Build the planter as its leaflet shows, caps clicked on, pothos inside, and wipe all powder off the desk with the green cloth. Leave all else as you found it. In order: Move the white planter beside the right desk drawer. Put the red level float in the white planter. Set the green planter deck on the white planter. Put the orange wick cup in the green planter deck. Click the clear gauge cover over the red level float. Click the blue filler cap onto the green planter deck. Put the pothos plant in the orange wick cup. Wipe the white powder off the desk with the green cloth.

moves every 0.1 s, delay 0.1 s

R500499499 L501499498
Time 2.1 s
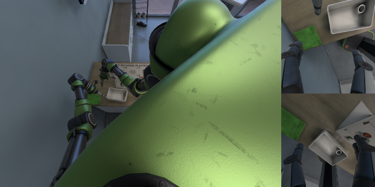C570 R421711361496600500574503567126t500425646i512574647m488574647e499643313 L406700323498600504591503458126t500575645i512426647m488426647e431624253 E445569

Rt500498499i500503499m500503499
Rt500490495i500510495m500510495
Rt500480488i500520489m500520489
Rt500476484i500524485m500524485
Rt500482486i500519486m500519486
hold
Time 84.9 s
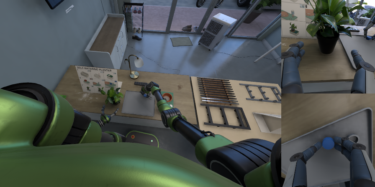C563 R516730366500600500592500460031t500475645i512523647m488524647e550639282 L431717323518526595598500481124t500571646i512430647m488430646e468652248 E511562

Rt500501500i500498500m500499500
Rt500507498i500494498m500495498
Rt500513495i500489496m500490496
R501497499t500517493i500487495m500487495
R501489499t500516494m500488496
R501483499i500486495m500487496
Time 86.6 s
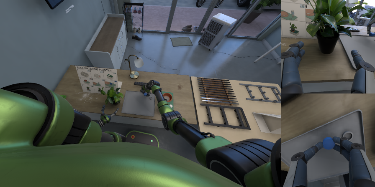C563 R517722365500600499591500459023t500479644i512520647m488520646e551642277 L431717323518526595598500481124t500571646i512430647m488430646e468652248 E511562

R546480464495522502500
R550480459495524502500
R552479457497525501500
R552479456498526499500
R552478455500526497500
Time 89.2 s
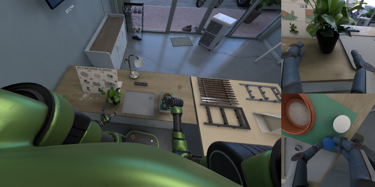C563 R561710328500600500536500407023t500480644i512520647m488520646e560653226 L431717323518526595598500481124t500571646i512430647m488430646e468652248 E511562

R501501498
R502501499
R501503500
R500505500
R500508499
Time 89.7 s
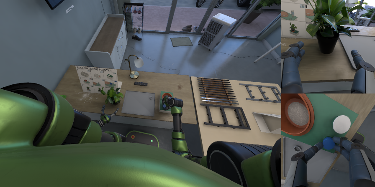C563 R561711328500600500536500407023t500480644i512520647m488520646e560654226 L431717323518526595598500481124t500571646i512430647m488430646e468652248 E511562

R500510499
R500511499
R500513499
hold
hold
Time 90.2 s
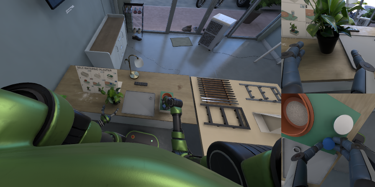C563 R561713329500600500536500407023t500480644i512520646m488519646e560654227 L431717323518526595598500481124t500571646i512430647m488430646e468652249 E511562

R500507499
R500502498
R500498498
R501494498
R500494499
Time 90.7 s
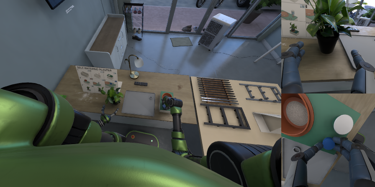C563 R561713328500600500536500407023t500480644i512520646m488519646e560654226 L431717323518526595598500481124t500571646i512430647m488430646e468652248 E511562

hold
R500496499
hold
hold
hold
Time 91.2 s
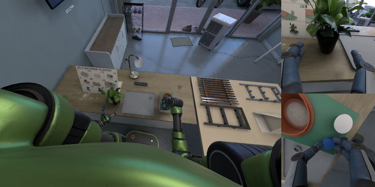C563 R561711328500600500536499407023t500480644i512520646m488519646e560654226 L431717323518526595598500481124t500571646i512430647m488430646e468652248 E511562

R500503499t500519492i500483494m500484494
R500506499t500507498i500494499m500495499
R500506499t500499500i500501500m500501500
Rt500498500i500502500m500502500
Rt500497500i500503500m500503500
Rt500496500i500504500m500504500
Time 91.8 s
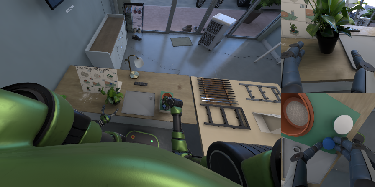C563 R561713328500600500536500407026t500478645i512521647m488521647e560654226 L431717323518526595598500481124t500571646i512430647m488430646e468652248 E511562

Rt500491501i500509500m500509500
Rt500493501i500507500m500507500
R500497499i500507500
R500489499
R500484499i500502500
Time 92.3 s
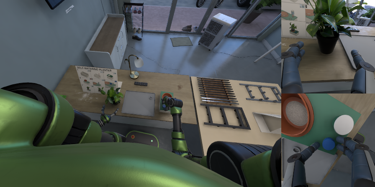C563 R561713328500600500536500407044t500469645i512530647m488530647e560653226 L431717323518526595598500481124t500571646i512430647m488430646e468652248 E511562

R500486499i500499500
R500492499
hold
hold
hold
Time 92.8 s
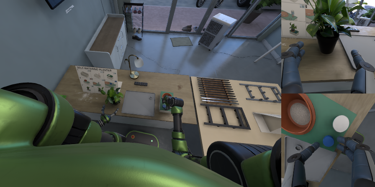C563 R561709328500600500536500407045t500469646i512531647m488530647e560653225 L431717323518526595598500481124t500571646i512430647m488430646e468652248 E511562

R500488500t500496500i500503500m500504500 L501501508t500495500i500505500m500505500
R503477500501500500500 L502502517
R516467502506499500500 L503503527i500505500m500505500
R531465503512498500500 L504504531i500501500
R546474505518499499500i500501500 L505504532t500497501i500503501m500503501
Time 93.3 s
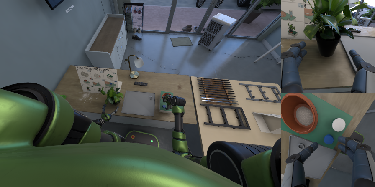C563 R562704328500600501536501407051t500465646i512533647m488534647e560653225 L431718327518526595598500481114t500567646i512435647m488435647e466653248 E511562

R554484505522500498500 L505504531t500499500i500501500m500501500
R556493506524503496500 L506504529t500497500i500503500m500502500
R553497506525505494500 L505504527t500498500m500502500
R548499508524507492500 L505503523t500501500i500499500m500498500
R544501508523509491500 L503502518
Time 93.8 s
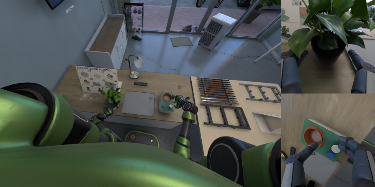C563 R583697332504595532535528411052t500465645i512534647m488534647e555653219 L433720341518526595598500481108t500564646i512438647m488438647e460653248 E511562

R539503509522512490500 L502501511
R534506510521514490500
R526511512519516489500
R517517515516517489500
R508521516513519488500
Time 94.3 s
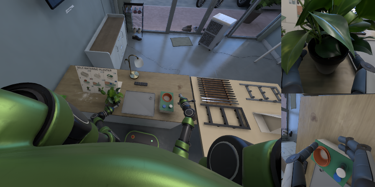C563 R598699337523580555526549417052t500465645i512534647m488534647e552652216 L434721345518526595598500481112t500566646i512436647m488436647e458654250 E511562

R501521517511520488500
R497515514508518490500
R496510510504516492500
R497505507502513494500
R497503506500512496500 L500499499
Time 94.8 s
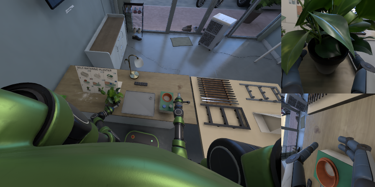C563 R599705343546569556514557419052t500465645i512534647m488534647e556652217 L434721345518526595598500481112t500566646i512436647m488436647e458654249 E511562

R498498507500514496500
R499491510499518496500
R501481513498521497500
R503471515496524499500
R504463516493524502500
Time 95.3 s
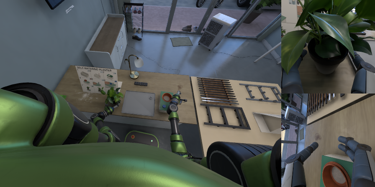C563 R599702347561566543498556417052t500465645i512534647m488534647e560653223 L434721345518526595598500481112t500566646i512436647m488436647e458654250 E511562

R505457516491523506500
R506452518489521511500
R507448519488518514500
R508445521487515517500
R510444521487513519500
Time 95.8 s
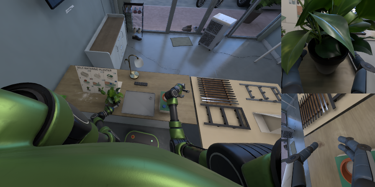C563 R601687353564575518471545416052t500465645i512534647m488534647e561653241 L434721344518526595598500481112t500566646i512436647m488436647e458654249 E511562

R511442521487511520500
R514439520487510521500
R516437518487509521500
R518434515487508521500
R519435510488508520500
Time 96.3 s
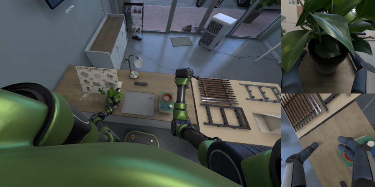C563 R606662361540591493447517417052t500465645i512534647m488534647e564647268 L434721344518526595598500481112t500566646i512436647m488436647e458654249 E511562

R519436505488509519500
R517444502490508516500
R513455499492507513500
R509466498494505509500
R506475497496504507500
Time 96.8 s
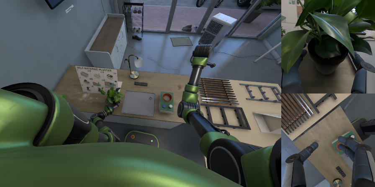C563 R612641363517596477438492422052t500465645i512534647m488534647e574633290 L434721344518526595598500481112t500566646i512436647m488436647e458653249 E511562

R505483497497503504500
R503490498
hold
hold
hold
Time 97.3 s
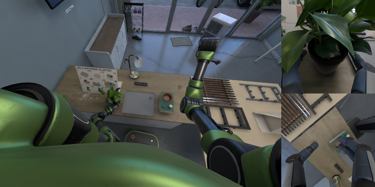C563 R613635362511596473436486425052t500465645i512534647m488534647e577628295 L434721344518526595598500481112t500566646i512436647m488436647e458653249 E511562

hold
hold
hold
L499499499
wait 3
Lt500497500i500503500m500503500
Li500504500m500504500
Lt500497500m500504500
Lt500497500i500504500m500504500
Lt500497500i500504500m500504500
Lt500497500i500504500m500504500
Lt500497500i500504500m500504500
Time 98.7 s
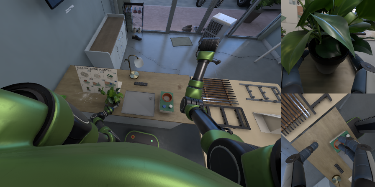C563 R613635362511596473436486425052t500465645i512534647m488534647e577628295 L434720344518526595598500481100t500560646i512443647m488443647e458653249 E511562

Lt500497500i500504500m500504500
Lt500497500i500504500m500505500
Lt500497500i500504500m500505500
Lt500497500i500504500m500505500
Lt500497500i500504500m500505500
Lt500497500i500504500m500505500
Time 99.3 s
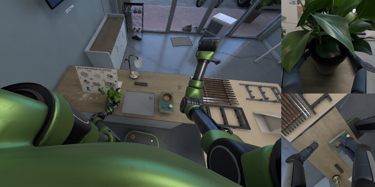C563 R613635362511596473436486425052t500465645i512534647m488534647e577628295 L434720344518526595598500481088t500555646i512449647m488450647e458653249 E511562

Lt500497500i500504500m500505500
Lt500497500i500499500m500505500
L500500499t500497500m500505500
Lt500501500i500501500m500501500
Lt500492500i500508500m500507500
Lt500483499i500515499m500514499
Lt500477498i500518499m500519498
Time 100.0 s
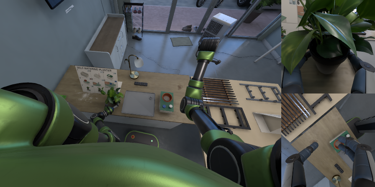C563 R613635362511596473436486425052t500465645i512534647m488534647e577628295 L434721344518526595598500481080t500551646i512452647m488455647e458653249 E511562

L500498499
L500493499t500476497i500520498m500520497
L500487499
L500482499
L500480499
L500482499
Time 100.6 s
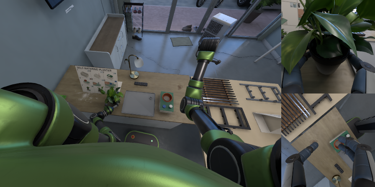C563 R613635362511596473436486425052t500465645i512534647m488534647e577628295 L434718344518526595598500481078t500550645i512453647m488456646e459653247 E511562

L499486499
L500491499
hold
L500497499501500500500
hold
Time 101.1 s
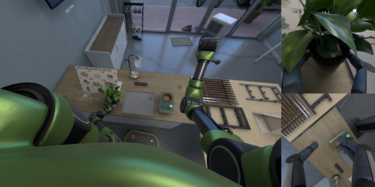C563 R613635362511596473436486425052t500465645i512534647m488534647e577628295 L434713344518526595598500481078t500550645i512453646m488456646e461653246 E511562

hold
hold
L505491501500501500500
L514485502500503500500
L532482505500507500500
L550485506500511500500
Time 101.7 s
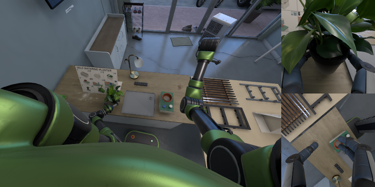C563 R613635362511596473436486425052t500465645i512534647m488534647e577628295 L436711345520526594598500480078t500550645i512453646m488456646e462653245 E511562

L564489505500514500500
L570491504501516500500
L573493502500517499500
L573492501500518499500
L573491501500518499500
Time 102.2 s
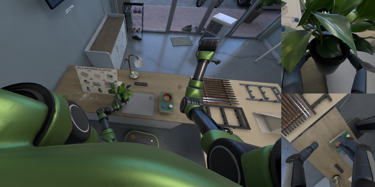C563 R613635362511596473436486425052t500465645i512534647m488534647e577628295 L461707347537526589592500462078t500550645i512453646m488456646e462652238 E511562

L573490502500518500500
L573488504501518500500
L573487506501517500500
L573487505501517499500
L573488503500517499500
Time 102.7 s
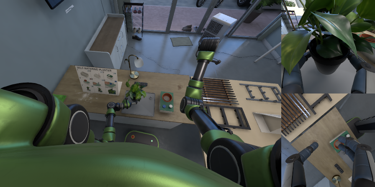C563 R613635362511596473436486425052t500465645i512534647m488534647e577628295 L490703349556526578581500441078t500550645i512453646m488456646e455652237 E511562

L573488502500517499500
L573488503500517499500
L573488505500517500500
L573488506500517500500
L573487508500516500500
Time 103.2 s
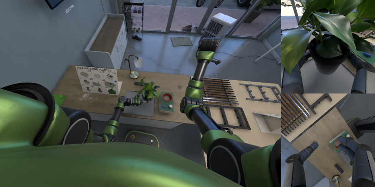C563 R613635362511596473436486425052t500465645i512534647m488534647e577628295 L519699350572526564566500425078t500550645i512453646m488456646e451654247 E511562

L573485508500516500500
L573483506500515500500
L573482504500515500500
L572481501500514500500
L570482499501514500500
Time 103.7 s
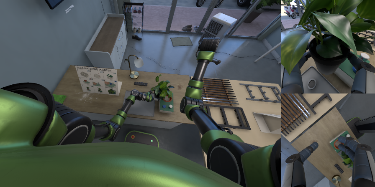C563 R613635362511596473436486425052t500465645i512534647m488534647e577628295 L548694352584526548550500413078t500550645i512453646m488456646e457653264 E511562

L561489497500512500500
L548498496500510500500
L530506496
L515509497
L505507498
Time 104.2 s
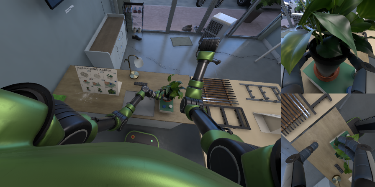C563 R613635362511596473436486425052t500465645i512534647m488534647e576628295 L568692352589527536538500407078t500549645i512453646m488456646e467649278 E511562

hold
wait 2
L499499499
hold
L498502499
L498507500501500499500
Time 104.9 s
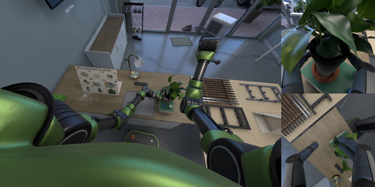C563 R613635362511596473436486425052t500465645i512534647m488534647e577628295 L570694351590527535537500407078t500549645i512453646m488456646e469648280 E511562

L498514500
L499518500
L499521499
L499522499
L499520499
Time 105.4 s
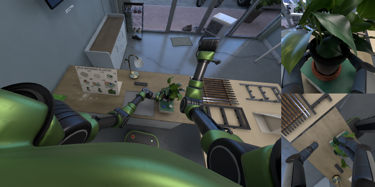C563 R613635362511596473436486425052t500465645i512534647m488534647e577628295 L569700351590526536537500407078t500549645i512453646m488456646e470647282 E511562

L498518499
L499514499
L499511499
L499508498
hold
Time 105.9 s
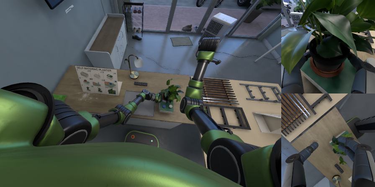C563 R613635362511596473436486425052t500465645i512534647m488534647e577628295 L569707351590526536537500407078t500549645i512453646m488456646e473645287 E511562

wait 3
L499499499
Lt500482499i500515499m500515499
Lt500494500i500505500m500505500
Lt500501500i500499500m500499500
Lt500502500i500498500m500498500
Lt500503500i500497500m500497500
Lt500504500i500496500m500496500
Lt500511500i500489500m500487500
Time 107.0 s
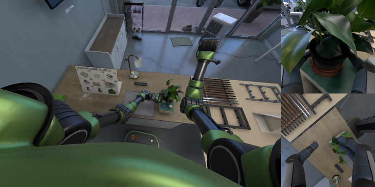C563 R613635362511596473436486425052t500465645i512534647m488534647e577628295 L569708351590526536537500407084t500553645i512450646m488453646e474644288 E511562

Lt500513500i500485500m500483500
hold
hold
hold
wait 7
L488498496
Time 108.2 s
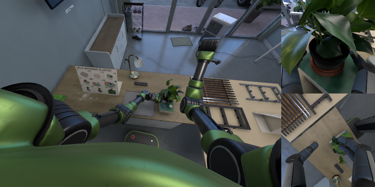C563 R613635362511596473436486425052t500465645i512534647m488534647e577628295 L569708351590526536537500407114t500566645i512435647m488435646e474644288 E511562

L476496492
L457495487499499500500
L444492485499498502500
L434492489496495505500
L430491497494491509500
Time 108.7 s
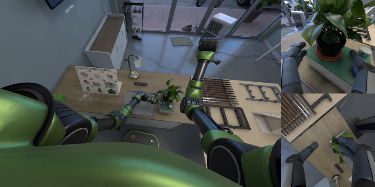C563 R613635362511596473436486425052t500465645i512534647m488534647e577628295 L557707348589527536538500407114t500566645i512435647m488435646e466649279 E511562

L433493506491487511500
L437494513490484513500
L442494517489482513500
L444493518489481513500
L446491518489480512500
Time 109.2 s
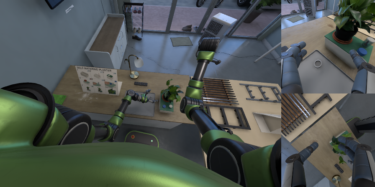C563 R613635362511596473436486425052t500465645i512534647m488534647e577628295 L531705352576545547554496416114t500566645i512435647m488435646e455653263 E511562

L447490517489479511500
L448488515489479510500
L448487513490478510500
L448485511490478509500
L448484509490477508500
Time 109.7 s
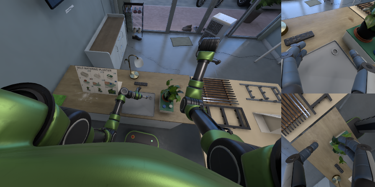C563 R613635362511596473436486425052t500465645i512534647m488534647e577628295 L510701358553563556576494435114t500566645i512435647m488435646e452654255 E511562

L447482508490477507500
L446481507491477507500
L444481507491477508500
L445480507491478508500
L451483506491480507500
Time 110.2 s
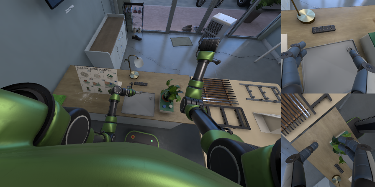C563 R613635362511596473436486425052t500465645i512534647m488534647e577628295 L488694362528575560592496462114t500566645i512435647m488435646e452654249 E511562

L459485505493484506500
L470489503495488505500
L480492502496492503500
L489495501498496502500
hold
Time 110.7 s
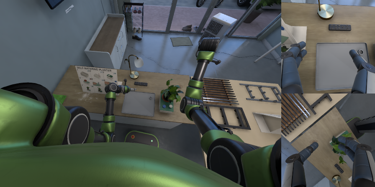C563 R613635362511596473436486425052t500465645i512534647m488534647e577628295 L474690364512582557598499480114t500566645i512435647m488435646e452654249 E511562

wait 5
L500500499
hold
hold
B500503501
B501511505
